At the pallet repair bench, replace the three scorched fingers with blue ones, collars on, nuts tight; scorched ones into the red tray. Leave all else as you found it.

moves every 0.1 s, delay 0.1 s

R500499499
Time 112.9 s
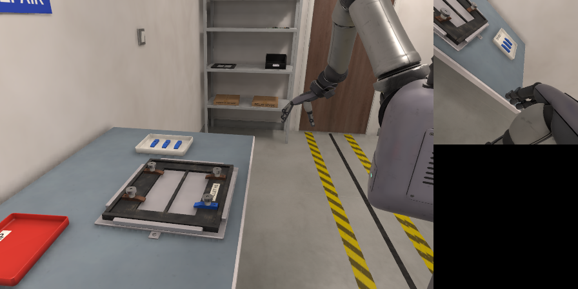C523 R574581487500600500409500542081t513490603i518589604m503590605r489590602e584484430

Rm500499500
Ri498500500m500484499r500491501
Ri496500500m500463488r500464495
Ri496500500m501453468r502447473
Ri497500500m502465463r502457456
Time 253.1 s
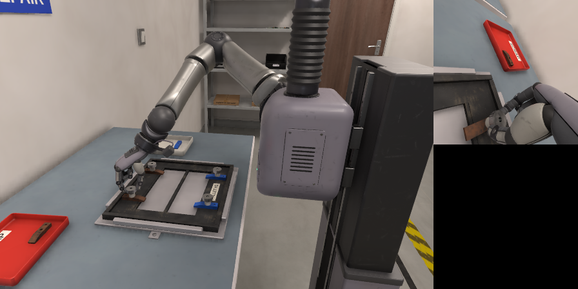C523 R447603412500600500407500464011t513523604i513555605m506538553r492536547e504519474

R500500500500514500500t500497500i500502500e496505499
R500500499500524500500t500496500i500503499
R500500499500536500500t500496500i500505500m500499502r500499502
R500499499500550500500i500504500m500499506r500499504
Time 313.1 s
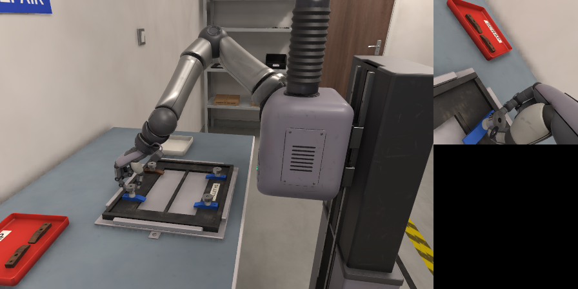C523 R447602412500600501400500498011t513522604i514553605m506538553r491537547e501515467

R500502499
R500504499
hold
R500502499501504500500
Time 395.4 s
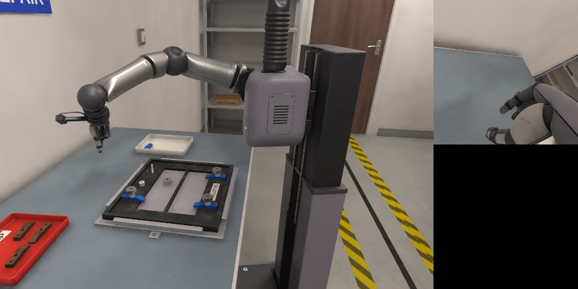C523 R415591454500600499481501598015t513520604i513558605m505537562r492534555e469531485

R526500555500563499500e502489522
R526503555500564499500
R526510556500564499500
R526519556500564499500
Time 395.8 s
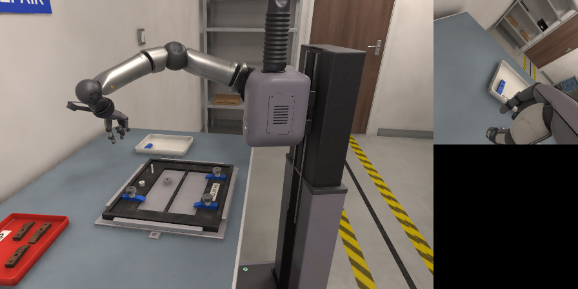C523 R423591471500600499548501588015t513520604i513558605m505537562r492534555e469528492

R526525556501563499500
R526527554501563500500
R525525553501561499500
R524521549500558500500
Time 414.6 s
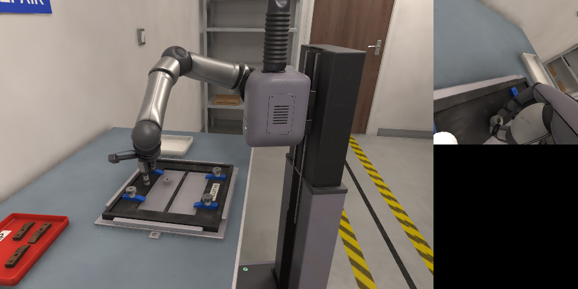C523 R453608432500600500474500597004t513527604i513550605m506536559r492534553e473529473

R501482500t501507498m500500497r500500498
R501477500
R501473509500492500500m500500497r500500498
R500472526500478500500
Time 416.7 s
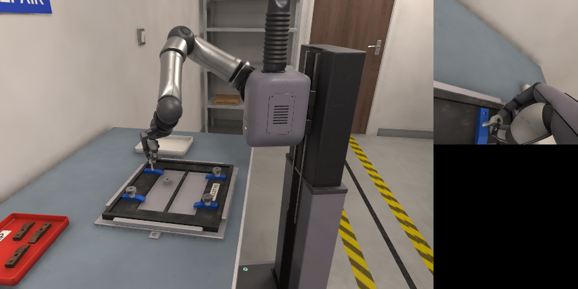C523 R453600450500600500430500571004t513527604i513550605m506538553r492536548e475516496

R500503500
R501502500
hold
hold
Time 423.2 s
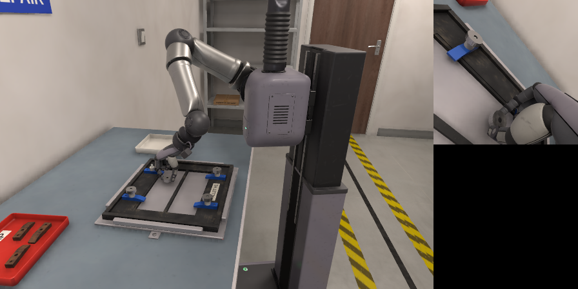C523 R467609437500600500403500526010t513523604i513554605m505537557r492534551e474518487

R499475501500497500500m500500498r500500498
R487469511500482500500
R473467524500466500500m500500498r500501498
R463475534500452500500e517496593
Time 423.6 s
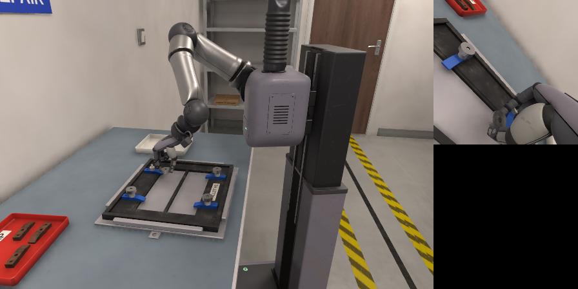C523 R466602438500600500402500521010t513523604i513554605m505537555r492534549e476513492

R462487537500448501500e519508593
R472495527500460501500e515512567
R485499515m500501499r500501499
hold
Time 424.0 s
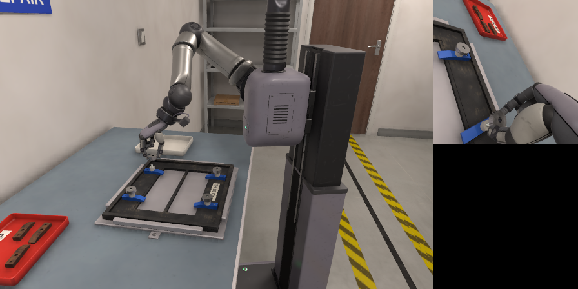C523 R454596449501600499405500468010t513523604i513554605m505537553r492535548e481513520

hold
hold
hold
R500502499
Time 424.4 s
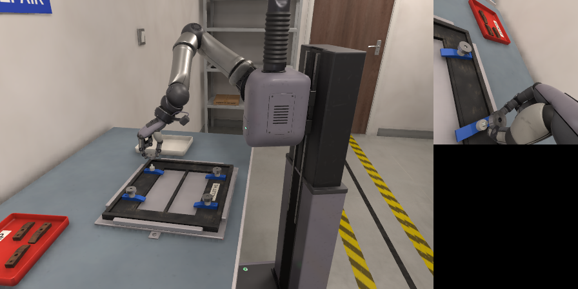C523 R453596450500600500407500464010t513523604i513554605m505538552r492536547e482514523

R500505499
R500508499
R500509499
R500509499
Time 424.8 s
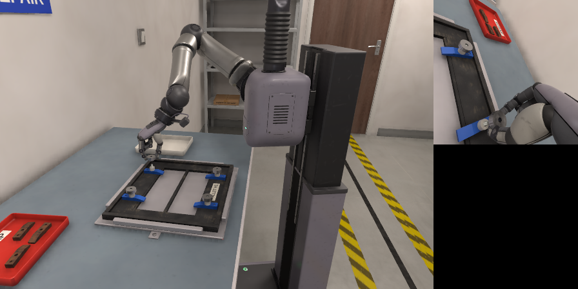C523 R453598450500600500407500464010t513523604i513554605m505538552r492536547e482515523

R500508499
R500506499
R500504499
R500504499
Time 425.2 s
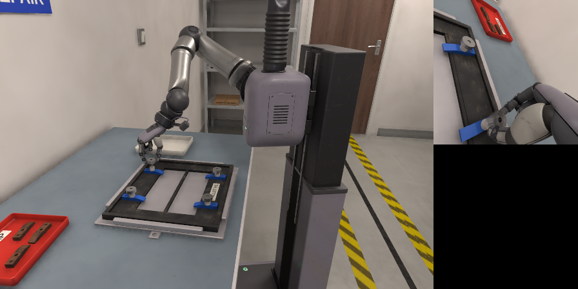C523 R453601449500600500407500464010t513523604i513554605m505538552r492536547e480516522

R501503499
hold
hold
hold
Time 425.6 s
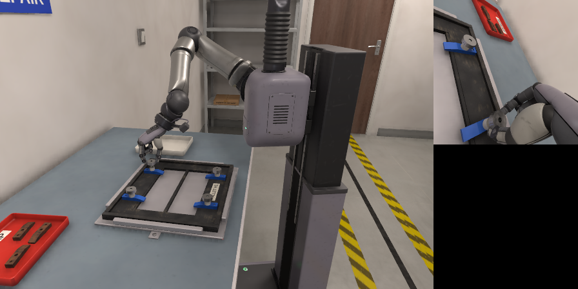C523 R453602449500600500407500464010t513523604i513554605m505538552r492536547e480517522

hold
R500501500
R500503500
R500504500
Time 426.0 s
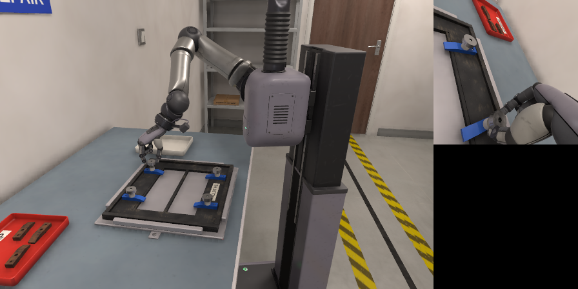C523 R453602449500600500407500464010t513523604i513554605m505538552r492536547e480517522

R500504499
R501502499500504500500
R500501499500509500500
R500500500500518500500
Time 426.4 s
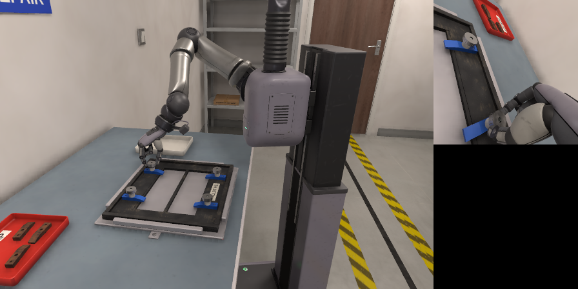C523 R453603449500600500406500466010t513523604i513554605m505538552r492536547e479518521

R500500500500529500500
R500500500501545500500e487501464
R500500500501559500500
R500500500501568500500
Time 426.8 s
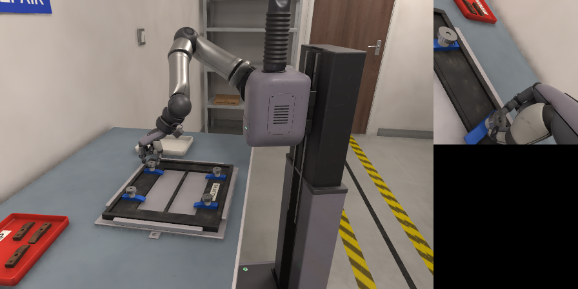C523 R453603449501600500400501499010t512523604i513554605m505538552r492536547e477517515

R500500500501572501500
R501500500501573501500
R501500500500574501500
R501500500500574500500
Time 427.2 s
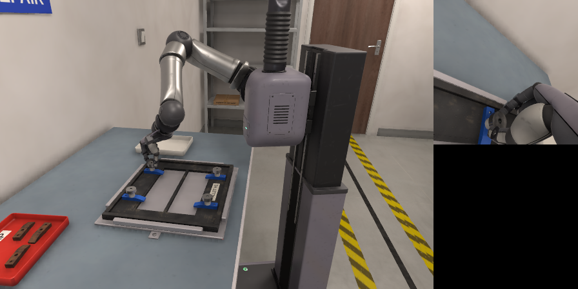C523 R453603450500600500428500570011t511522605i513553605m505538552r492536547e473520499

R501500500500575500500
R501500500500574500500
R501500500501574500500t504518494i503485495r500501500
R501500500501574500500
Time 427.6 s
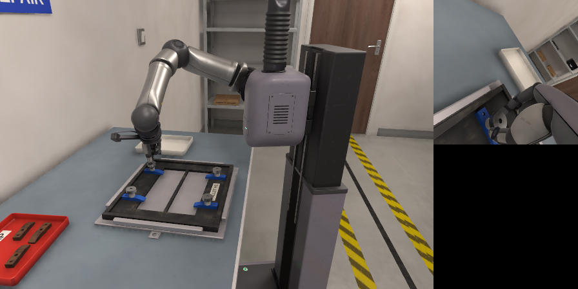C523 R453603450500600499502501600011t511522604i513553605m505538552r492536547e470526490

R501500499500574500500
R500501500500574500500
R500500500500574500500
R500500500500574500500
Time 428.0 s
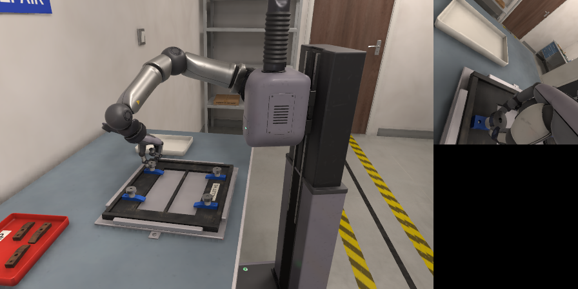C523 R453603450500600500574500567010t511523604i514554605m505538552r492537547e468531491

R500500500500575500500t505518495
R500500500500575500500e504505551
R500500500500575500500e508505558
R500500500499575500500e512508563
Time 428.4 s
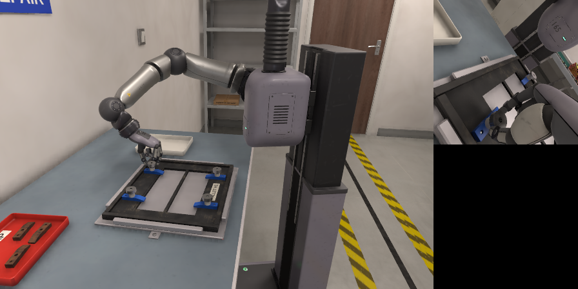C523 R453603449499600501600501492010t511523604i514554605m505538552r492537547e468533503

R500500500499575500500
R500500500499575500500t506517495
R500500500499572500500
R500500500499558500500
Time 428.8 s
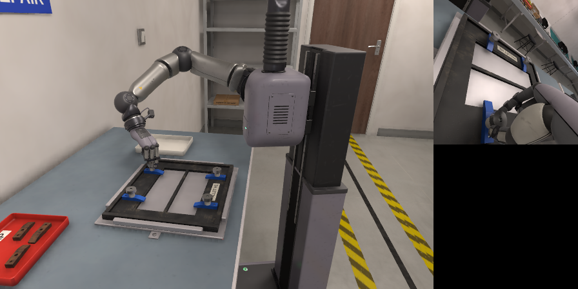C523 R453603449500600501563501422010t512524604i514555606m505538552r492537547e472533521

R501500500499540500500
R501500500499522501500
hold
hold
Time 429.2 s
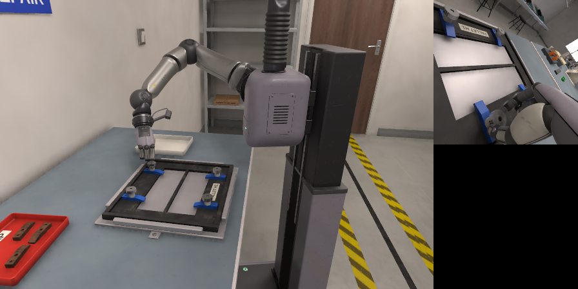C523 R453603449501600500523500403010t514524604i514555606m505538552r492537547e478528529

hold
hold
R501500500500498500500t502512496i501487496
R501500500500496500500t501504499i500495499
R501500500500492500500t500499500i500501500
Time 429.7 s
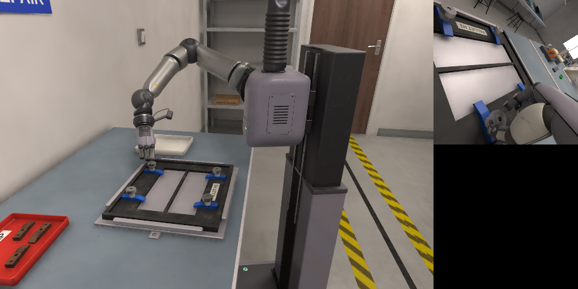C523 R453603449500600500522500402010t514524604i514555606m505538552r492537547e478527529

R501500500500486500500t500498500i500502500
R501500499500476500500t500497500i501503500
R501500499500464500500t500496500i501503500
R500500499500451500500t500495500i500504499m500499504r500499504
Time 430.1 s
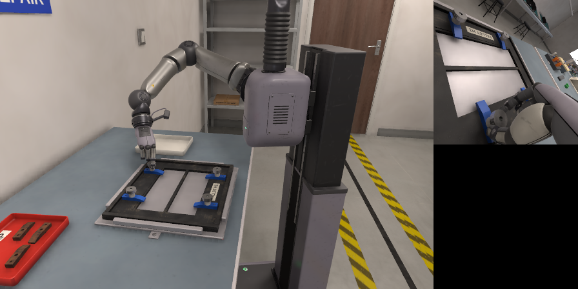C523 R453603450500600500535500406014t514522604i514558606m505538552r492537547e477530528

R500499499500440500500t499496500m500498506r500497505
R500499499500434500500i499502500m500499507r500498505
R501499499500431500500i499500500m500500505r500499504
R501499499500430500500m500500504r500500504
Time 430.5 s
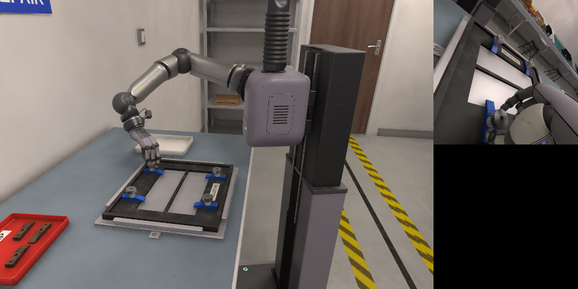C523 R453604450500600500575500434019t513517604i514562605m505536557r492534551e471536519

R502499499500429500500
R501499499500429500500
R501499499501429500500
R501498499501429500500
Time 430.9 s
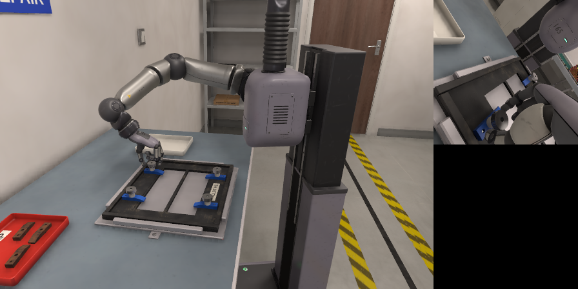C523 R453604450499600499599501515019t513517604i513562605m505536562r492534555e467538503

R501498499501430500500e504483468
R501498499501430500500e508472472
R501499500501430500500
R501499500501429499500e510472489
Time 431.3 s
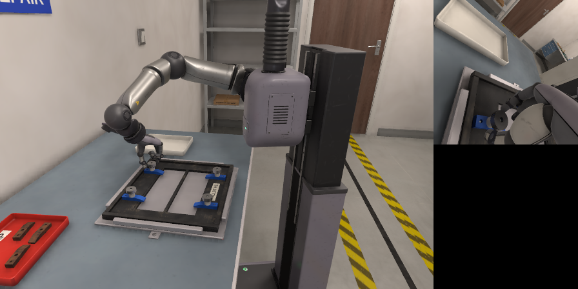C523 R453603449499600499561501580019t513517604i513562605m505536562r492534555e467534492

R501499500501429499500
R501499500500429500500
R501499500500430500500
R501499500500430500500
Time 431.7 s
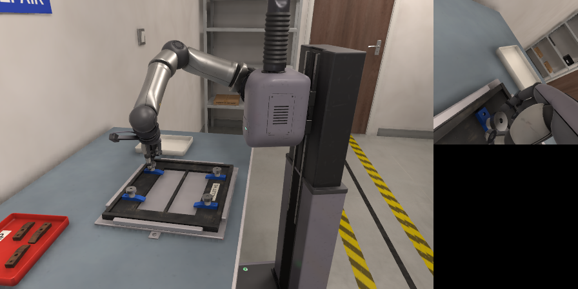C523 R453603449500600500487500599019t513517604i513562605m505536562r492534555e470526490

R501499500501430500500
R501499499501429500500
R501499499500429500500
R502499499500429500500
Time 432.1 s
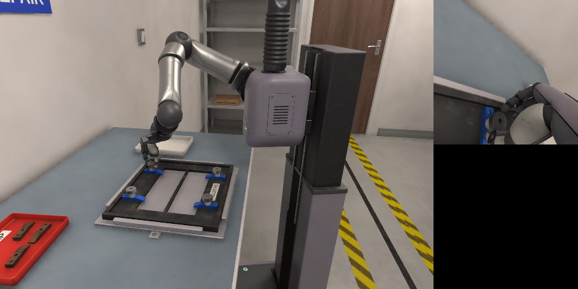C523 R453603450500600500422500562019t513517604i513562605m505536562r492534555e473519499

R502499499500430500500
R502499499500430500500
R502499499500432501500
R501498500500445501500e516503542
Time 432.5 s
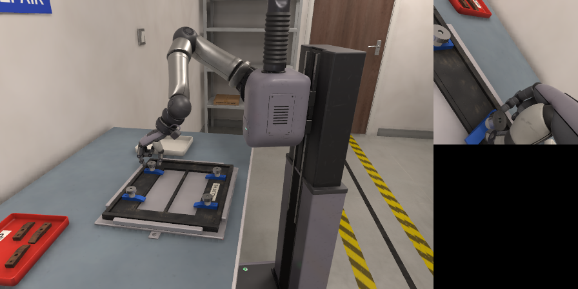C523 R453603449501600500401501490019t513517604i513562605m505536562r492534555e477517515

R501499500499461501500
R500499499499478501500
hold
R500499499500496500500
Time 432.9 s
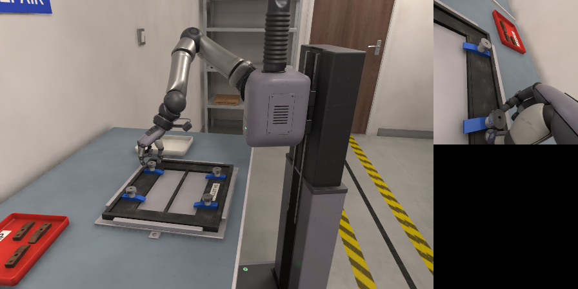C523 R453603450500600500418500442019t513517604i513562605m505536562r492534555e481518526

R501499499
hold
hold
R501500499500502500500t500504500i500496500
R501500499500503500500
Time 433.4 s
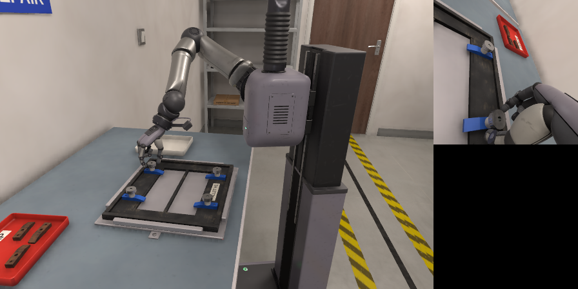C523 R453603450500600500420500440019t513517604i513562605m505536562r492534555e481518526

R501500499500504500500t500504500i500496500
R501500499500504500500t500504500i500496500
R501499499501505500500
R501499499500505500500t500499500i499500500
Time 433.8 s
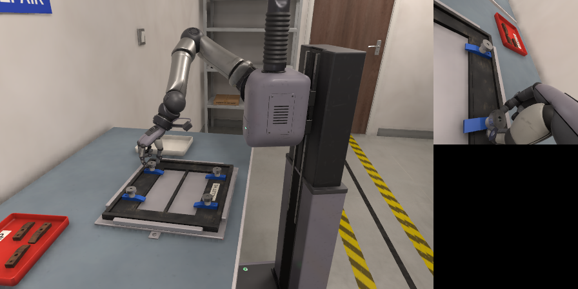C523 R453603450500600500418500442013t513521604i513558605m505536562r492534555e481518526

R500499499500507500500t500505499i500495499r500500499
R500500499500510500500t501511497i502489497m500500498r500500497
R500500499500518500500t501514496i502486496m500500497
R501500499500529500500t500511497i501490497
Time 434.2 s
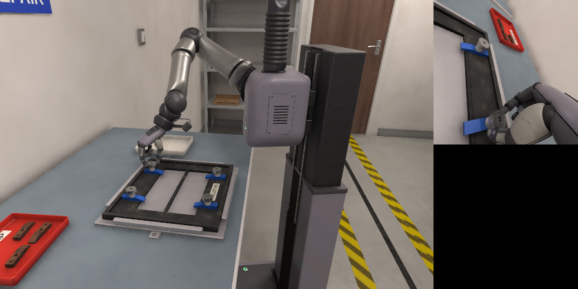C523 R453603449500600500414500449011t513522604i513556605m505536561r492534554e481518525

R501500499500544500500t500506499i500494499m500500497r500500498
R500500499501557500500r500500498
R500499499501566500500t502506499m500500497r500500498e483502447
R500499499501570500500t503508498i501494498r500500498
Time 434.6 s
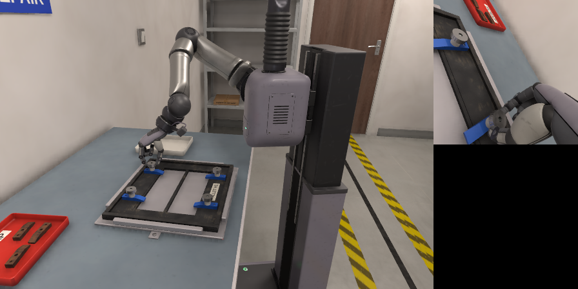C523 R453603450501600500401501487011t512522604i513555605m506536558r492534551e477517516

R501500499500571501500t503510498i501493498m500500497r500500498
R501500499501572501500t503512497i501491497r500501498
R501500499501572501500t504514496i501490497m500501498r500501498
R501500499501572500500t504516496i502488497
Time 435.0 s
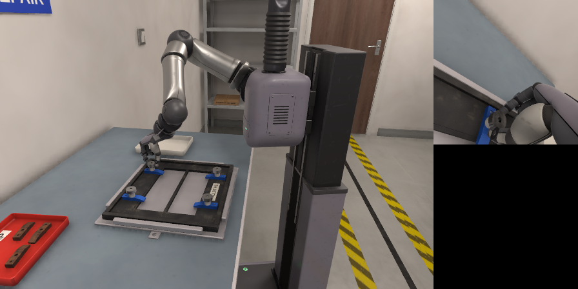C523 R453603450500600499420501560010t511522604i513554605m506536554r492534549e473520500

R500499499500572500500t504517495i502487496m500501499r500501499
R500499499500572500500
R500500500500572500500
R500500500500572500500
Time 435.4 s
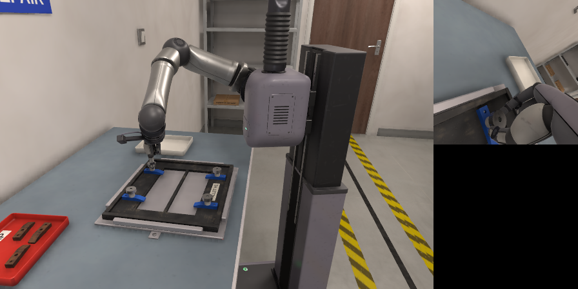C523 R453603449500600500486500599010t512523604i513555605m506537553r492536547e470525490

R500500500500572500500
R499500500500572500500
R499499500500572500500
R499500500500572500500
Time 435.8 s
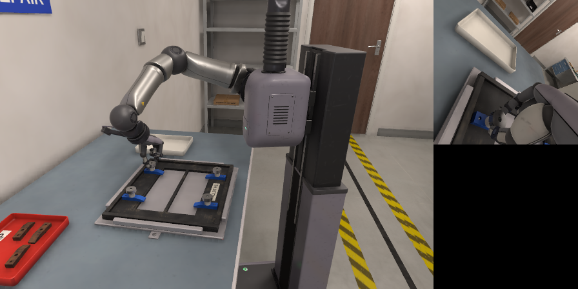C523 R453603449500600500560500580010t512523604i513555605m506537553r492536547e468531490

R500500500500572500500
R500500501500573500500
R500500501500573500500t505515495e504506553
R500499501500573500500
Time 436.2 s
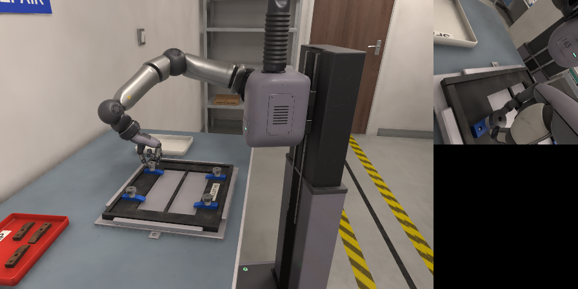C523 R453603449500600500599500514010t512524604i513555605m506537553r492536547e468533500

R500499501500572500500e514507563
R500499501499572500500
R501499501499572500500
R501499501499570500500
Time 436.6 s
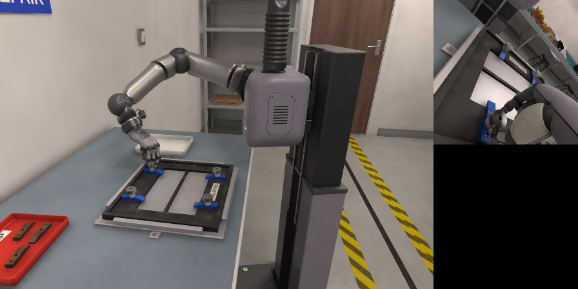C523 R453603449500600501580501440010t513524604i512555605m506537553r492536547e471534518

R501499500499557500500
R501499500499540501500
R502499500499522501500
R502499500499510501500
